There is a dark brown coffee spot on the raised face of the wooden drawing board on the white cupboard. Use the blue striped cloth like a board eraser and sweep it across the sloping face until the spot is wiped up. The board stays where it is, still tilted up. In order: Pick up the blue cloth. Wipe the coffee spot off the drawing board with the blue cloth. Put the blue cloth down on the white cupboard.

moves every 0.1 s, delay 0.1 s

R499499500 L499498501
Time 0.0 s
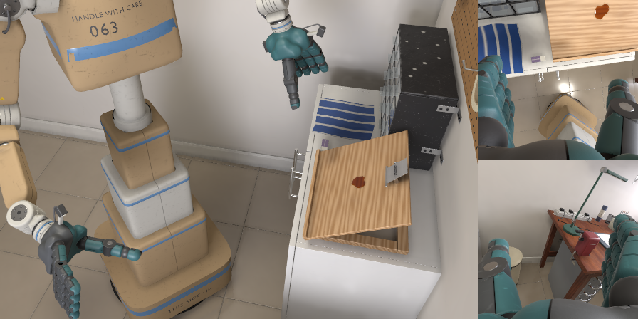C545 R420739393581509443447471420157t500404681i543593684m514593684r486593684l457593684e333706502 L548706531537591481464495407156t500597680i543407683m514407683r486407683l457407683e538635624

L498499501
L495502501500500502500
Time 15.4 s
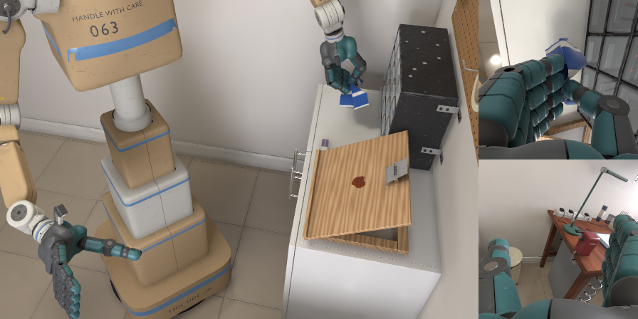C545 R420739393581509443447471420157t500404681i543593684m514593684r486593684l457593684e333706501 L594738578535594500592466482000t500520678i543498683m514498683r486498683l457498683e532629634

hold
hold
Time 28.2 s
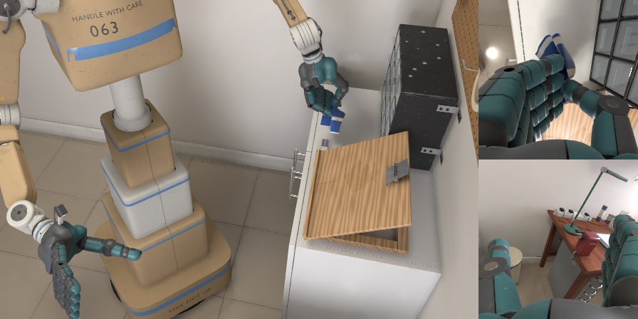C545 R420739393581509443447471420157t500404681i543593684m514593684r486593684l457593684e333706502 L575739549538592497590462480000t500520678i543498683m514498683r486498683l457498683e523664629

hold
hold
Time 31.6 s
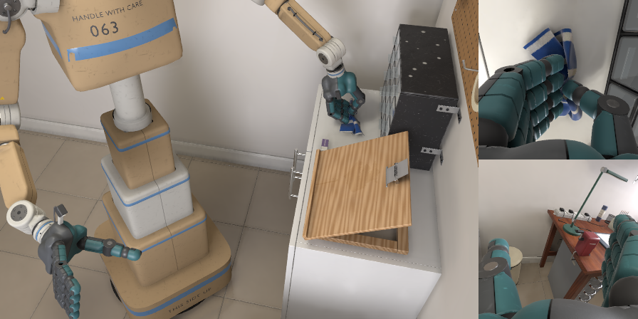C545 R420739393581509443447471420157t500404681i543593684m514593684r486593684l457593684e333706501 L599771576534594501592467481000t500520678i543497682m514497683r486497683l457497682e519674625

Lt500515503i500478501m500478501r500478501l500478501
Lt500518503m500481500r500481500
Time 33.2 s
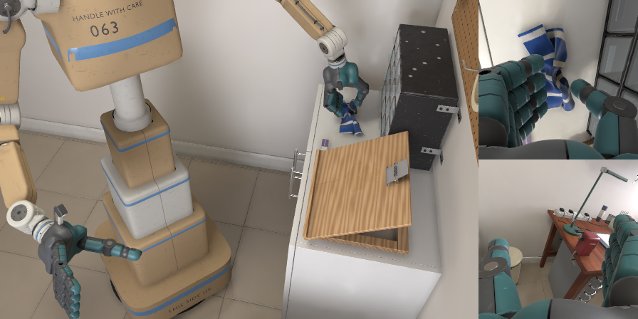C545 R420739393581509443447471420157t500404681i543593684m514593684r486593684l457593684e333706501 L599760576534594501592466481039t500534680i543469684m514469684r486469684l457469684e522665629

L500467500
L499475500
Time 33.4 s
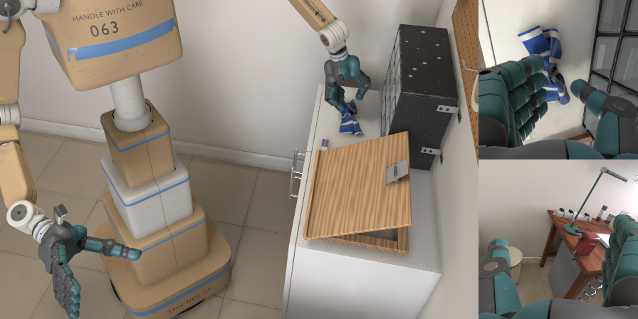C545 R420739393581509443447471420157t500404681i543593684m514593684r486593684l457593684e333706501 L599753576534594501592467481039t500534680i543469684m514469684r486469684l457469684e525658631

L499487500
hold
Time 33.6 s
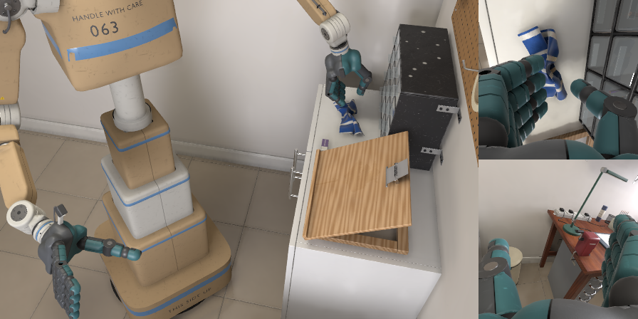C545 R420739393581509443447471420157t500404681i543593684m514593684r486593684l457593684e333706501 L599749576534594501592467481039t500534680i543469684m514469684r486469684l457469684e527652632

hold
hold
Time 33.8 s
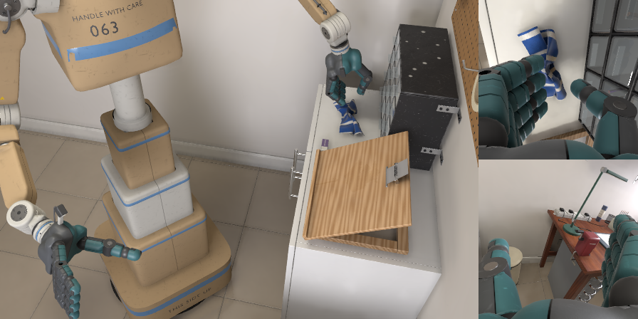C545 R420739393581509443447471420157t500404681i543593684m514593684r486593684l457593684e333706501 L599749576534594501592467481039t500534680i543469684m514469684r486469684l457469684e527651632

L490490502t500506500i500495500m500495500r500495500l500495500
L482481503t500511500i500489500m500489500r500489500l500489500
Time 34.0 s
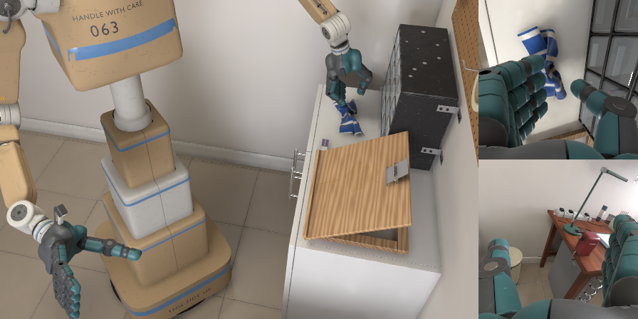C545 R420739393581509443447471420157t500404681i543593684m514593684r486593684l457593684e333706501 L599749576534594501592467481039t500534680i543469684m514469684r486469684l457469684e527651632

L478477503500500499500t500516500i500484500m500484500r500484500l500484500
L478478503t500519500i500482500m500482500r500482500l500482500
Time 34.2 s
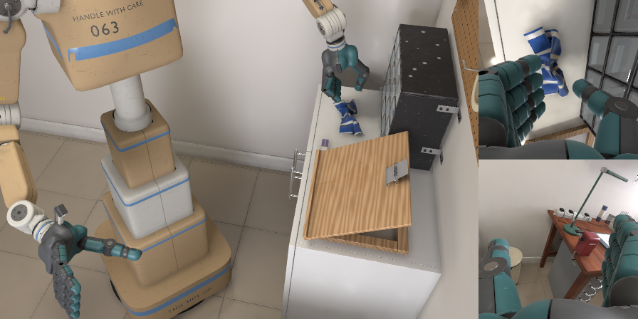C545 R420739393581509443447471420157t500404681i543593684m514593684r486593684l457593684e333706501 L595744577534594501592467481051t500539681i543462684m514462684r486462684l457462684e528644634

L479479503t500521500i500481500m500481500r500481500l500481500
L480479503500500500500t500521500i500481500m500481500r500481500l500481500
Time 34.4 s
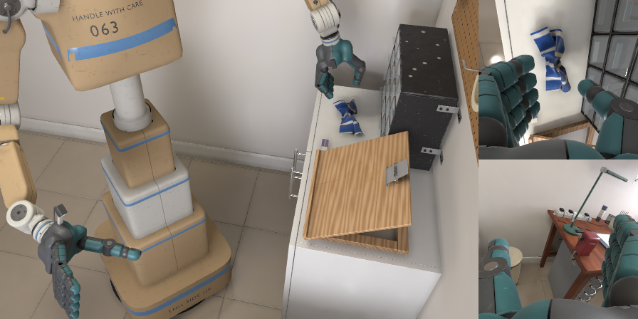C545 R420739393581509442447471420157t500404681i543593684m514593684r486593684l457593684e333706501 L590740578535594501592466481071t500549681i543452684m514452684r486452684l457452684e530634635

L482480503t500522500i500481500m500481500r500481500l500481500
L486482503500500500500t500522500i500481500m500481500r500481500l500481500
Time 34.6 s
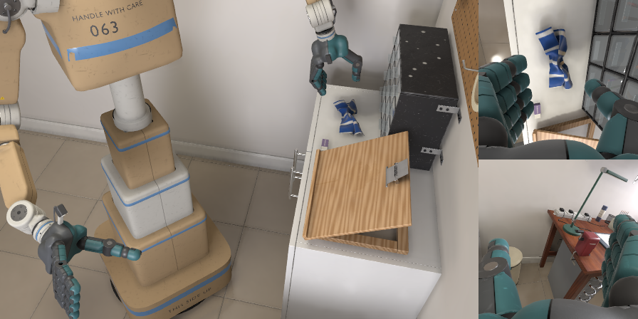C545 R420739393581509443447471420157t500404681i543593684m514593684r486593684l457593684e333706501 L586736578535594501592466482094t500560681i543440684m514440684r486440684l457440684e533622633

L489488501t500522500i500481500m500481500r500481500l500481500
L492494499t500521499i500483500m500483500r500483500l500483500
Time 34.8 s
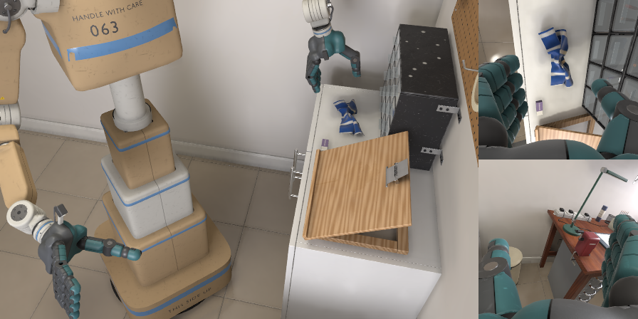C545 R420739393581509442447471420157t500404681i543593684m514593684r486593684l457593684e333706501 L584733579535594501592465482117t500571681i543429684m514429684r486429684l457429684e537608625

Lt500521499i500482499m500482499r500482499l500482499
L498497502500501501500t500516499i500490500m500490500r500490500l500490500
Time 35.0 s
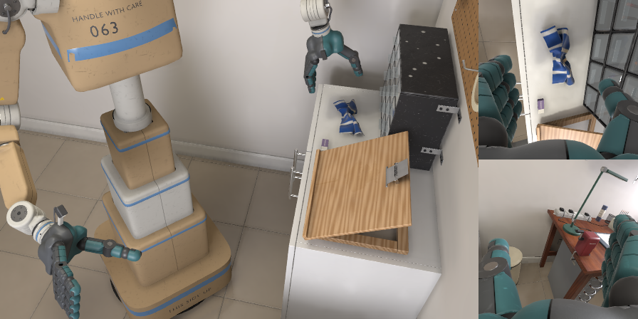C545 R420739393581509443447471420157t500404681i543593684m514593684r486593684l457593684e333706501 L582733578535594501592466482139t500583681i543418684m514418684r486418684l457418684e539602620

Li500494500m500494500r500494500l500494500
Li500496500m500496500r500496500l500496500
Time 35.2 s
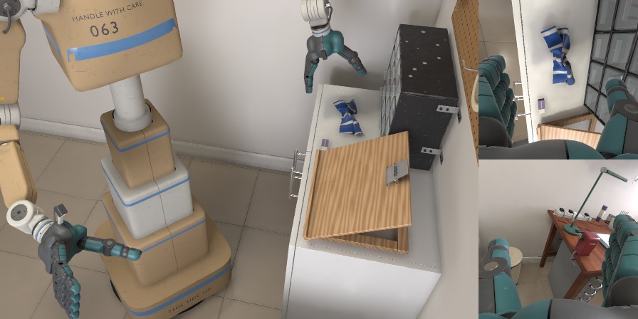C545 R420739393581509442447471420157t500404681i543593684m514593684r486593684l457593684e333706502 L582733579534594500592466481156t500593681i543410684m514410684r486410684l457410684e539602619

hold
hold
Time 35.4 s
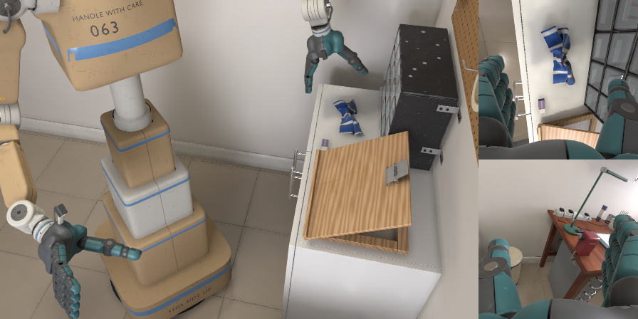C545 R420739393581509442447471420157t500404681i543593684m514593684r486593684l457593684e333706502 L582733579534594501592467481156t500596680i543408684m514408684r486408684l457408684e540602619

hold
hold
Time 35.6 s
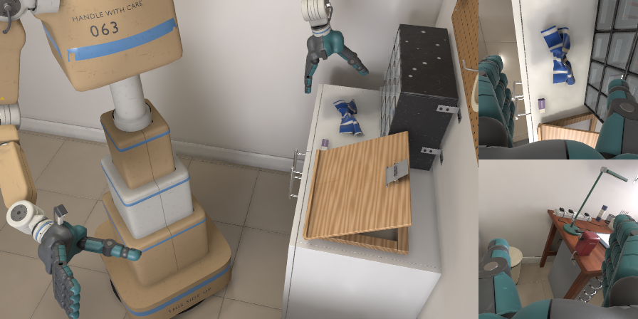C545 R420739393581509442447471420157t500404681i543593684m514593684r486593684l457593684e333706501 L582733578534594501592467481156t500596680i543407684m514407684r486407684l457407684e540602619

hold
hold
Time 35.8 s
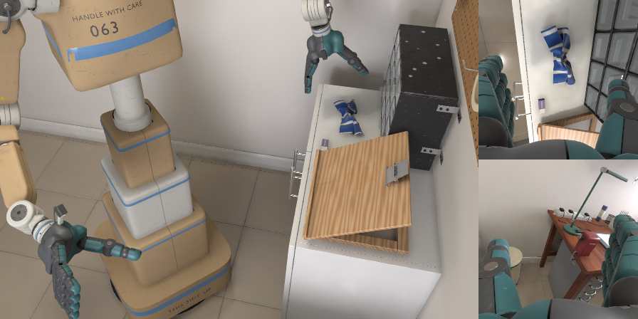C545 R420739393581509443447471420157t500404681i543593684m514593684r486593684l457593684e333706501 L582733579534594501592467481156t500596680i543407684m514407684r486407684l457407684e540602619

hold
hold
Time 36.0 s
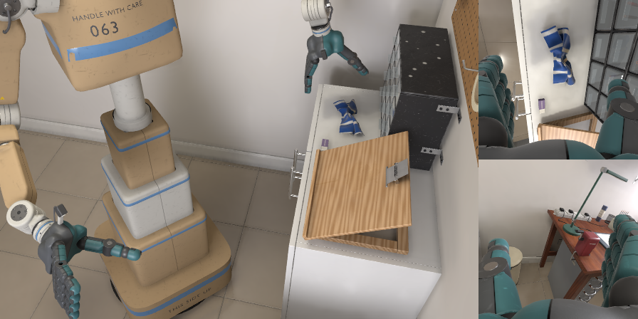C545 R420739393581509442447471420157t500404681i543593684m514593684r486593684l457593684e333706501 L582733579534594501592467481156t500596680i543407684m514407684r486407684l457407684e540602619

hold
hold
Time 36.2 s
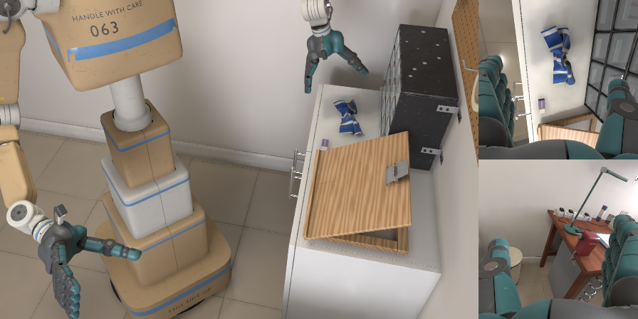C545 R420739393581509442447471420157t500404681i543593684m514593684r486593684l457593684e333706501 L582733579534594501592467481156t500596680i543407684m514407684r486407684l457407684e540602619

hold
hold
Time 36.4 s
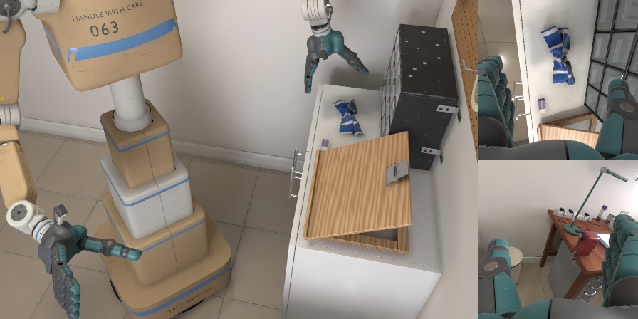C545 R420739393581509442447471420157t500404681i543593684m514593684r486593684l457593684e333706501 L582733579534594501592467481156t500596680i543407684m514407684r486407684l457407684e540602619

hold
hold
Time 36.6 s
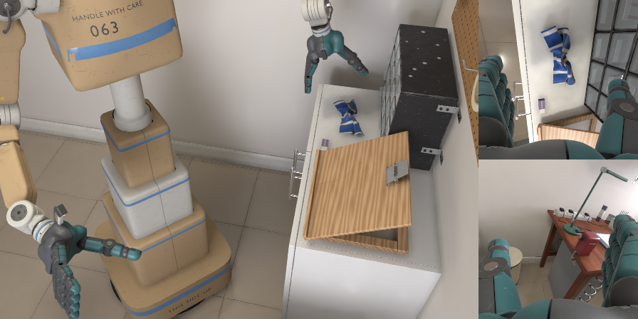C545 R420739393581509442447471420157t500404681i543593684m514593684r486593684l457593684e333706501 L582733579534594501592467481156t500596680i543407684m514407684r486407684l457407684e540602619

done
